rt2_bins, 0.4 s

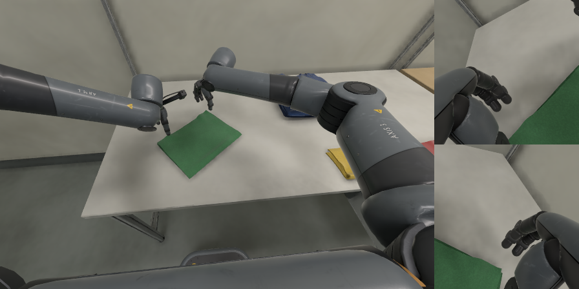R 701 -3 922, -5 -3 -100, 85 53 -6, 64, tips 17 6 123, 27 87 124, 6 87 124, -16 87 121. L 578 158 919, -9 -6 -99, -88 -46 10, 64, tips 17 -6 124, 27 -87 124, 6 -87 125, -16 -87 121. Base. Head -5 52. Camera 125 -7 1364, 61 -5 -79, -9 -100 0

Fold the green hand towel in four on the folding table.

0 111 115 146 134 118 96 83 128 128 128 128 128 128 128 128 128 128 128 128 130 121 146 133 117 88 84 128 128 128 128 128 128 128 128 128 128 128 128 128 128 128 128 128
